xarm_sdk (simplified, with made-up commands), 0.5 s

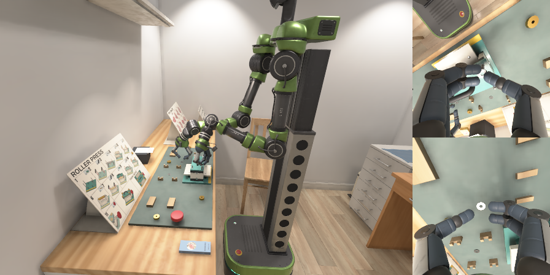R 566 -31 887, 1 1 -100, -99 13 -1, 22, tips 0 -20 130, 12 19 130, -12 19 130. L 423 192 974, 0 0 -100, 58 82 0, 4, tips 0 12 130, 12 -8 131, -12 -9 131. Base. Camera 381 1142 1510, 2 -93 -37, -100 -4 3
right.set_servo_cartesian([566.2, -30.7, 887.3, -179.7, 0.4, -97.7])
right.set_gripper_position(151)
right.move_thumb(0.0, -20.2, 129.9)
right.move_index(11.5, 19.3, 130.3)
right.move_middle(-11.5, 19.3, 130.3)
left.set_servo_cartesian([423.4, 192.2, 974.1, -179.8, 0.1, 144.8])
left.set_gripper_position(25)
left.move_thumb(0.0, 12.3, 129.5)
left.move_index(11.5, -8.3, 131.0)
left.move_middle(-11.5, -8.7, 130.8)
base.move(0.0, 0.0, 0.0)

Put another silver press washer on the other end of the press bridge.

right.set_servo_cartesian([566.1, -30.5, 887.4, -179.7, 0.4, -97.7])
right.set_gripper_position(150)
right.move_thumb(0.0, -20.0, 130.1)
right.move_index(11.5, 19.2, 130.3)
right.move_middle(-11.5, 19.2, 130.3)
left.set_servo_cartesian([421.8, 193.8, 963.3, -180.1, 0.5, 145.3])
left.set_gripper_position(0)
left.move_thumb(0.0, 7.4, 126.5)
left.move_index(11.5, -5.5, 130.0)
left.move_middle(-11.5, -5.8, 129.9)
base.move(-0.1, 0.0, 0.0)
